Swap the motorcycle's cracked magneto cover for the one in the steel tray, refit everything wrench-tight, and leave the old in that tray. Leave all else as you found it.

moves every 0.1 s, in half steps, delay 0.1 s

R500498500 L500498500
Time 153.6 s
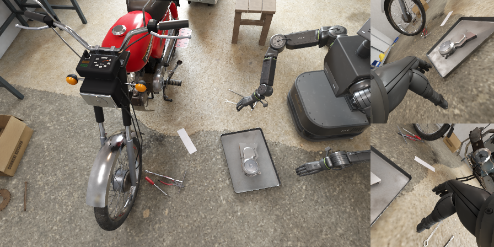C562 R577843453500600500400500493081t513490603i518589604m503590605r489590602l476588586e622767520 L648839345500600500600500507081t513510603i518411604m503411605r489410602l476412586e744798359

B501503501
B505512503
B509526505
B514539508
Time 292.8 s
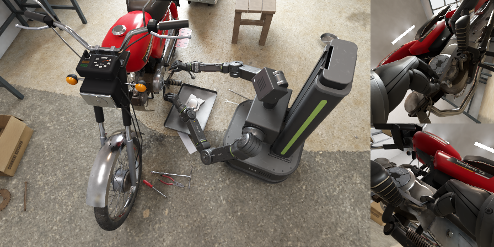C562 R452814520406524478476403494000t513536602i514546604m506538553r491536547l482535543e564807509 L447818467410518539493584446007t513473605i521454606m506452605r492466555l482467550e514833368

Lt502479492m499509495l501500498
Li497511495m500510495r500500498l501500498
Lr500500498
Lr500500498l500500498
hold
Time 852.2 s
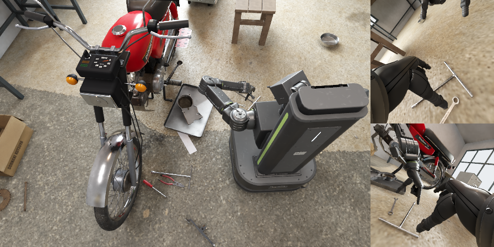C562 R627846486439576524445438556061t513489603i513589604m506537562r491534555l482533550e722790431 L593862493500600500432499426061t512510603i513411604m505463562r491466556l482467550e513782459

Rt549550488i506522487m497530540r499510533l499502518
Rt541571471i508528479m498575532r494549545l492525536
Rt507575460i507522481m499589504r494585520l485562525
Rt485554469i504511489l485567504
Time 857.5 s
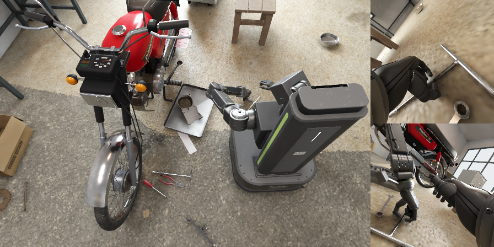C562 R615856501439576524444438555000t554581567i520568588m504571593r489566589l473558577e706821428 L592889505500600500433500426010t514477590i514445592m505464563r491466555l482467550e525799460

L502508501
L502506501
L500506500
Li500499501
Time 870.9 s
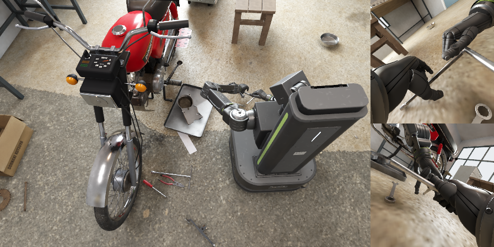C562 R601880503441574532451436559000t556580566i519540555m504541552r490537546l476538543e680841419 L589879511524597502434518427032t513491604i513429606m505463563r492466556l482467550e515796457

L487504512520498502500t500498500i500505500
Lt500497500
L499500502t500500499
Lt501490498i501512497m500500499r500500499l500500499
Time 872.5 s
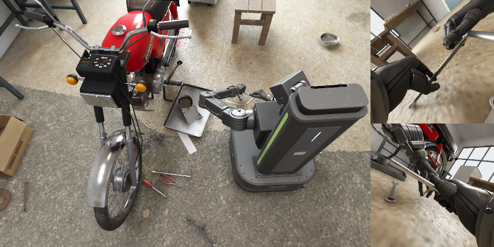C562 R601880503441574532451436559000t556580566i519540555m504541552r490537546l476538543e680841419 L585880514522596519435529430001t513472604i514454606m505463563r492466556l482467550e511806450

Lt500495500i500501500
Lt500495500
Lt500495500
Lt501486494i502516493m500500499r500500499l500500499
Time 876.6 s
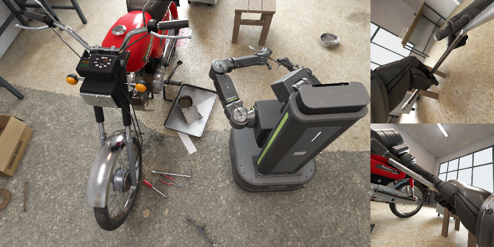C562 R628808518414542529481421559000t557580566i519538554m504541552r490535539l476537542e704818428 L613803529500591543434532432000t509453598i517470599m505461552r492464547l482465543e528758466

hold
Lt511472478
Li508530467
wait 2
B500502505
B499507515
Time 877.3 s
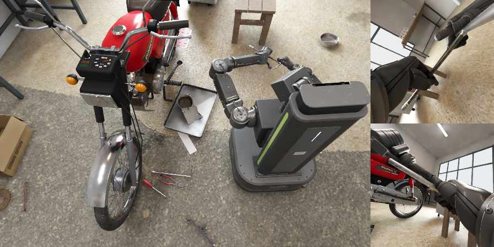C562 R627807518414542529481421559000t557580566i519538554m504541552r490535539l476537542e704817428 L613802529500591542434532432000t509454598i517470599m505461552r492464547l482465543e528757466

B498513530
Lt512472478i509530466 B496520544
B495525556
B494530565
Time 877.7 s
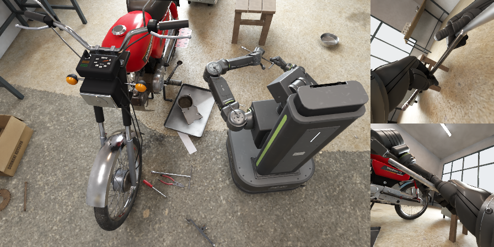C562 R612807518412542522477421557000t557580566i519538554m504541552r490535539l476537542e695817434 L597802528496591542439532427000t509454598i517470598m505461552r492464547l482465543e517757460

B493532572
Lt511473479 B492534577
B492535579
B493535578
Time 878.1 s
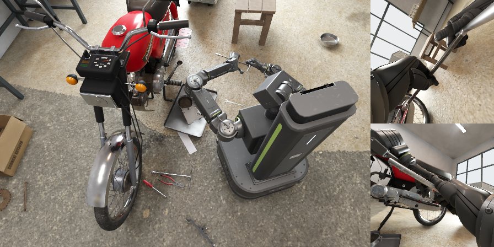C562 R571807513409542504466421551000t557580566i519538554m504541552r490535539l476537542e669817448 L554802520488591541455532416000t509453598i517470598m505461552r492464547l482465543e490757437

B493532573
Lt511474481 B494529566
Li508529467 B495525556
B496520544
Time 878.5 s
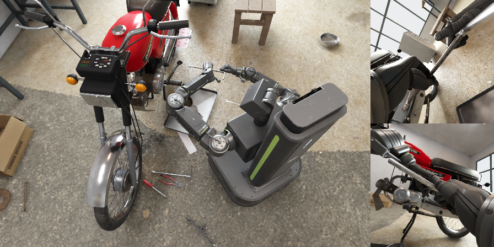C562 R530807500410542485456421543000t557580566i519538554m504541552r490535539l476537542e639817456 L511802503480590537474532409000t510453598i517471598m505461552r492464547l482465543e466757408

B497514531
B499507517
Li508529466
hold
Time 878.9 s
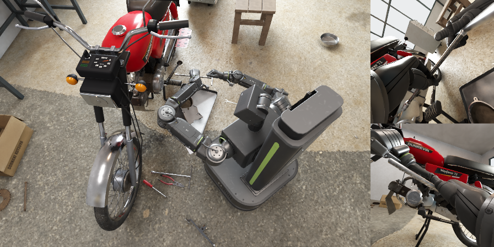C562 R512807490412542476452421538000t557580566i519538554m504541552r490535539l476537542e625817458 L493802492476590535483532407000t510453598i517471597m505461552r492464547l482465543e458757393

hold
Lt510475482
hold
Li508529466
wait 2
R495498503506500500500 L496498502500500500500
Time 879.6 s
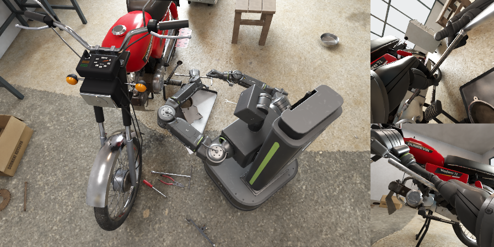C562 R512807491412542476452421538000t557580566i519538554m504541552r490535539l476537542e625817458 L493802492476590535483532407000t510453598i517471597m505461551r492464547l482465543e458757393

R491496508513500498500 L489498506
R482494514520502496500 L484500510
R479494518522502496500 L478500513
R476494521527502494500l500501499 L475500513
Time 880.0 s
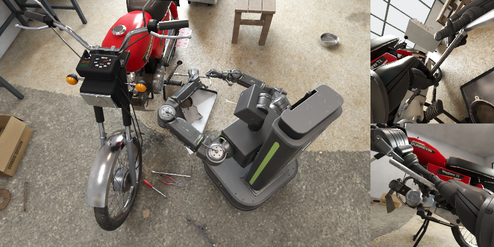C562 R510807492413544479451419532000t556580566i519538554m504541552r490535539l476537542e624817459 L491802493475591535483531406000t510453598i517473596m505461551r492464547l482465543e458757393

R475494523527502494500 L474500514
R475494523528502492500i500501495 L474500514i507527469
R475492523529502494500l499501499 L474500514
R472492523529502494500 L471500515
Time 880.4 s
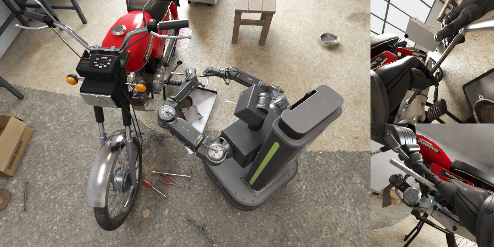C562 R507806495414549486449417521000t556580566i519537553m504541552r490535539l476537541e619815462 L488803495476591535483531406000t510453598i517473596m505462551r492464547l482465543e458757393

R467492522528502495500i501502496 L468500515i508527467
R456492523524502494500i501502496l500501499 L456500517501500498500
R443494522520500496500 L446500516
R443494519 L443500514
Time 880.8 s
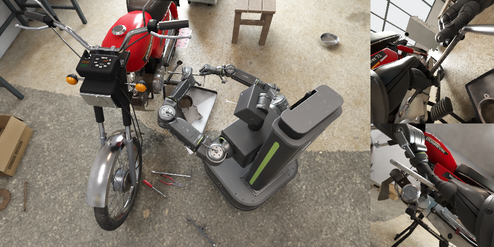C562 R501805499415553495447416508000t556581566i519536550m504541552r490535539l475537541e613813465 L482803498476591535484531406000t510453598i517474596m505462550r492464547l482465543e458758394

R451496513507500498500l500501499 L452498509i507526469e498494499
R471498506 L470498503
R485498502
Rl500501499
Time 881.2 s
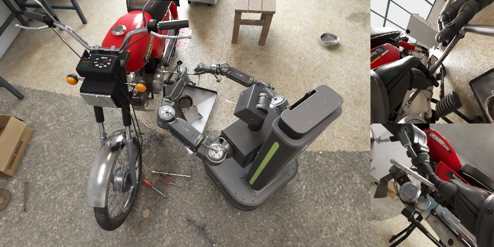C562 R493805501416554497446416502000t555581566i519535549m504541552r490535539l475536541e605812467 L473803500476591535484532406000t510453598i517474596m505462550r492464547l482465543e458757393

hold
hold
Rl500501499
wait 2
R500500506 L500500503
R498502509l500501499 L499500507
R496502510 L499500507
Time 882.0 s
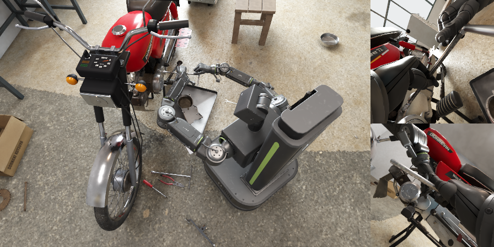C562 R492805502416554497446416502000t555581566i519535549m504541552r490535539l476536540e604812467 L473803500476591535484532406000t510453598i517474595m505462550r492464547l482465543e458757393

L499500504
hold
R499498502l499501499
hold
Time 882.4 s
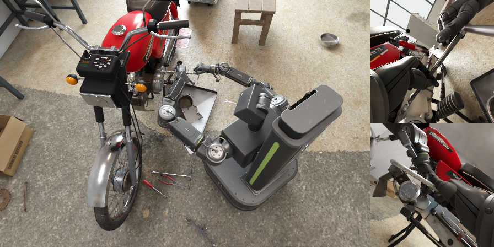C562 R492805503416554497446416502000t555581566i519535549m504541552r490535539l475536540e603812467 L472803502476591535484532406000t510453598i517474595m505462550r492464547l482465543e458757394

L501498498
Rl500501499
hold
Lt510474481i507525470
Rl500501499
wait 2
R499500502l500501499 L500498497
R497500500 L497498497
R494498500 L496498499
R494498500l500501499 L496500499
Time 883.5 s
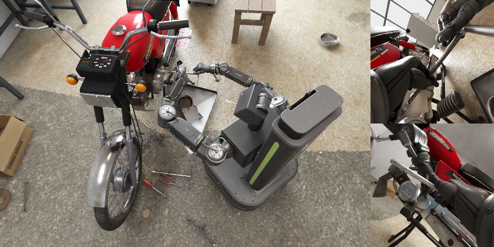C562 R492805503416554497446416502000t555581566i519535549m504541552r490535539l476536539e602812467 L472803502476591535484532406000t510453598i517474595m505462550r492464547l482465543e458757394

R493498502 L496500499
L496500499
R496500502
R496500502
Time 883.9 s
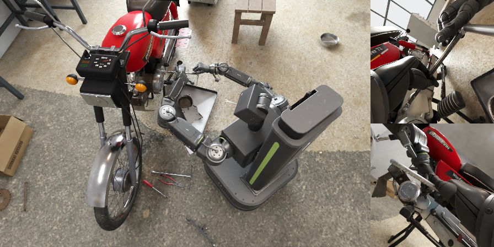C562 R491805503416554497446416502000t555581566i519535549m504541552r490535539l476536538e602812467 L471803502476591535484532406000t510453598i517474595m505462550r492464547l482465543e458757394

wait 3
R497500500
hold
R498500499
L498498496
Li507525471
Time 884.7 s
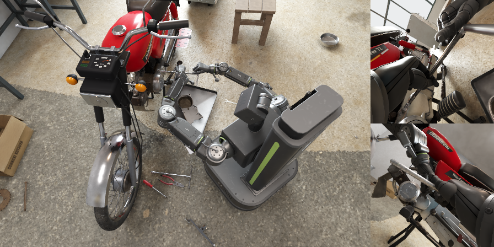C562 R491805503416554497446416502000t556581566i519535548m504541552r490535539l476536538e601812467 L471803502476591535484532406000t510453598i517475595m505462550r492464547l482465543e458757394

R496498499
hold
R500498500
hold
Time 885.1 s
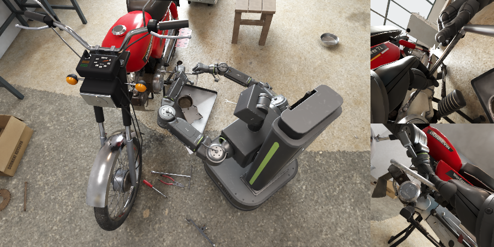C562 R490805503416554497446416502000t555581566i519535548m504541552r490535539l476536538e601811467 L471803502476591535484532406000t510453598i517474596m505462550r492464547l482465543e458757393

hold
hold
R499498502 L498498499
R496498502
L496498499
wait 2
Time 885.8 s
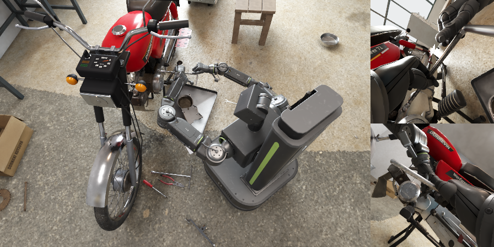C562 R490805503416554497446416502000t555581566i519535548m504541552r490535539l476536538e601811467 L470803502476591535484532406000t510453598i517474596m505462550r492464547l482465543e458757393

hold
hold
R499500502
R496500502 L498498499
L496498499
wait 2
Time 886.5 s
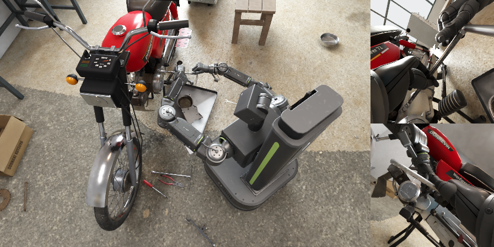C562 R490805503416554497446416502000t555581566i519535548m504541552r490535539l476536538e601811467 L470803502476591535484532406000t510453598i517474595m505462550r492464547l482465543e458757393

hold
hold
R496504499485502502500
R495506496469502505500
R494510492457502507500
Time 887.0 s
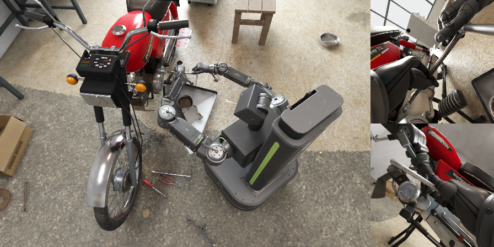C562 R490805503415553495447416506000t555581566i519535548m504541552r490535539l476536538e600812467 L470803502476590535484532407000t510453598i517475595m505462550r492464547l482465543e458757393

R495510490454502507500
R494510489451502508500 L497500497
R494508489454500507500
R494506492466500505500
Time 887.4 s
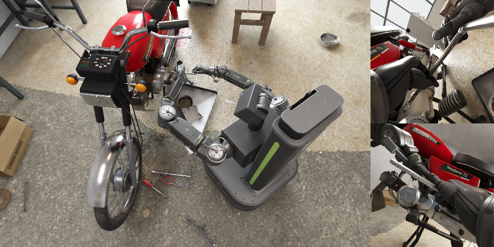C562 R489806501413546482451417528000t556580566i519535548m504541552r490535539l476536538e600814465 L470803502475591535484531406000t510453598i517475595m505461551r492464547l482465543e458757394

R495504496
hold
hold
R497502500497500497500 Lt510477484i506523475
R498502499i500502497m500501496r500501498 Lt509483490i505519482l500499499
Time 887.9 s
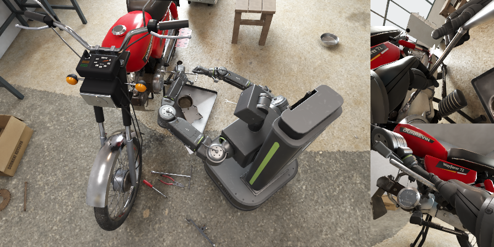C562 R489807500412542478453420536000t556580566i519535548m504541552r490535539l476536538e600816464 L470803502475591534484531406000t510454598i518475595m505461551r492464547l482465543e458757394

Ri499501507m500499506r500497508l500498507 Lt508489495i503515488r500499499
Ri499509527m500508528r501501528l501501523 Lt507495499i502510493m500500501
Ri500529538m500522537r500521546l498518536 Lt506498501i501504498
Ri500532531m500530532r499532541l497522530 Lt506499500i501502499m500501502
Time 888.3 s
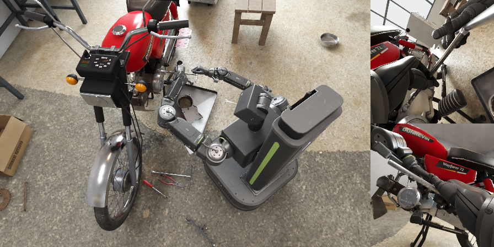C562 R489807500412542478452420537000t555580567i519534557m504540561r490532548l476533546e601815464 L470803502475591534484531406000t510456600i517474597m505461550r492463546l481464542e458757394

Ri500523514 Lt506498500i500499501r499501500
Rt499500500i501512504m500513505l499508504 Lt506498500i499498502l500500501
Rr500507501l500505501 Lt506498500i499497502
Lt507499500
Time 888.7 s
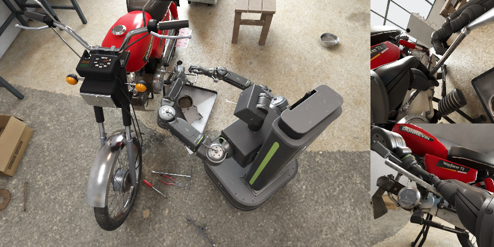C562 R489807500412543477452421537000t554580567i519566588m504570593r489563589l474554576e600815464 L470804502476591535484532407000t509460602i516471600m505462551r491464546l481464542e458757393

Rr500502500
R500498500 Li499498501
R505488504 Li499497502
R509478508
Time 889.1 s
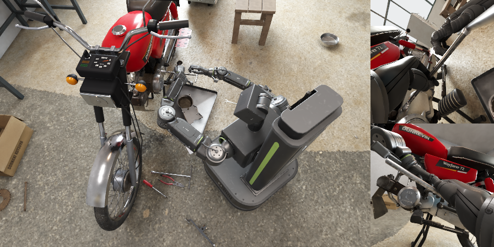C562 R489807500413543477452421537000t554580567i519568588m504571594r489566589l474557576e600815464 L470804502476591535484532407000t507461602i517471599m505462551r491464546l481464543e458757393

R521464516e513488509 Li499496502
R533454521
R551450524
R565450523
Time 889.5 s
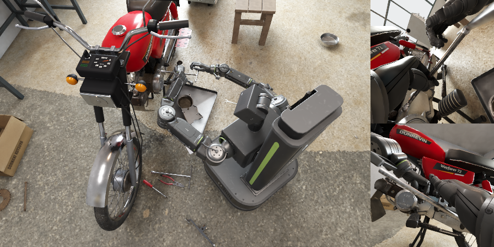C562 R493801503413543477452421537000t554580567i519568588m504571594r489566589l474557576e603813466 L470803502476591535484532407000t507460602i516470600m505462551r491464546l481464543e458757393

R564458518
R552468514
R530480508
R516490503
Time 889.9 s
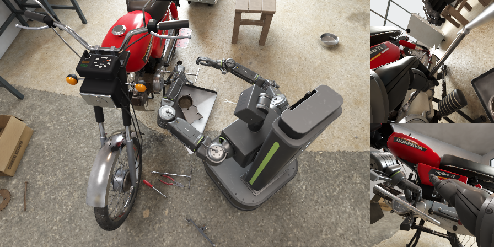C562 R502795506413543477452421537000t554580567i519568588m504571594r489566589l474557576e611809468 L470803502476591535484532407000t507460602i516470600m505462551r491464546l481464543e458757393

hold
hold
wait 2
Rt500501500i501506503m500503502r500501501
Rt498503498i501523507m500517507r499508505l499503502
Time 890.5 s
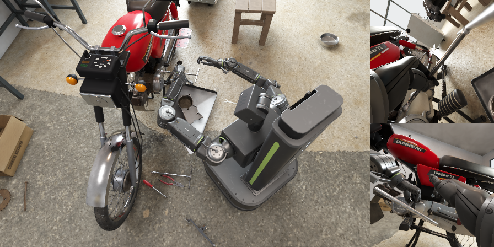C562 R504794506412543477452421537000t554580567i519568588m504571594r489566589l474557576e613808468 L470803502476591535484532407000t507460602i516470600m505462551r491464546l481464543e458757393

Ri502538503m500537505r498526508l498515507
Rt495505497i503543491m500545497r497543500l495530505
Ri502530487m500535490r497542491l495536497 Lt509498500i499495503
Rt495503498i501514490m500520488r498527488l496528491
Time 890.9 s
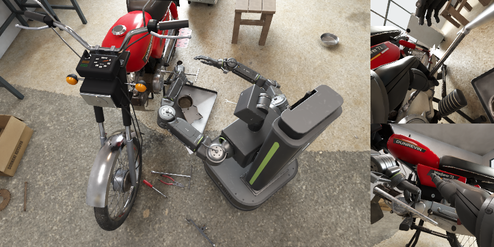C562 R504794506412543477452421537016t551584564i522612589m504613598r487600595l470580584e613808468 L470803502476591535484532407000t507460602i516470600m505462551r491464546l481464543e458757393

Rt496502499i500503496r500509494l498512494
Rt498500501i500497503m500497502l499504497 Lt508498500i500496502
Rt498493508i501488510m500457518r501478513l500493505 Lt507498500i501496502
Rt494487513i502483514m500417500r504434508l505466512
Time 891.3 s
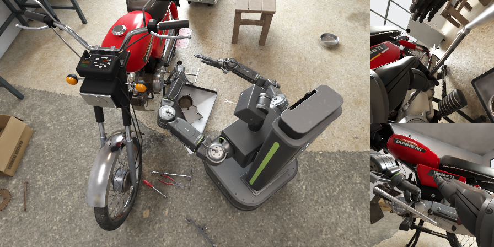C562 R504794506412543477452421537021t547586564i522617585m504622592r486616587l467599576e613808468 L470803502476591535484532407000t508460602i516469601m505462551r491464546l481464543e458757393

Rt486483513i502481513m501419465r506417475l512437495 Li501498501
Rt483486509m501451451r505439453l513442467
Rt488491504i501493504r502478456l515469461 Lt505499500i501499500
Rt494498499i500494503l506495475
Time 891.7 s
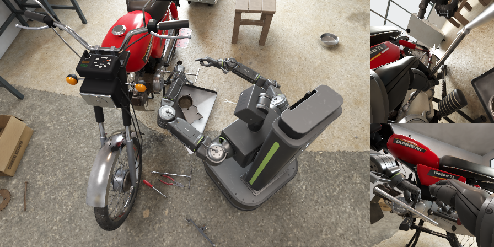C562 R504794506412543477452421537000t531569579i524597599m505533563r492530562l481533563e613808468 L470803502476591535484532407000t509460602i517468601m505462551r491464546l481464543e458757393

Rt498497500m500500494l499500491 Li502499501
Rt500498501m500501495r500501498 Lt504498499i501499501
Rr500500498l500500497e503492505 Lt505498499
Rt500499501e511480512 Li499501499
